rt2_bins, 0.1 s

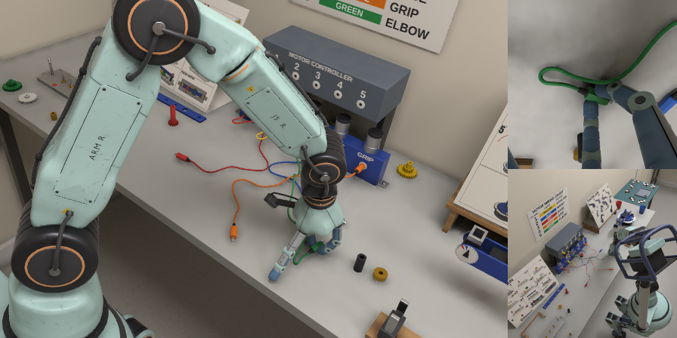R 354 -250 17, 16 -3 -99, 98 -14 16, 80, tips 0 -117 122, 12 5 148, -12 5 149. Base. Camera -253 -500 729, 63 44 -64, 62 -78 8

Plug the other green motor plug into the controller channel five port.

0 126 127 128 129 128 115 138 128 128 128 128 128 128 128 128 128 128 128 128
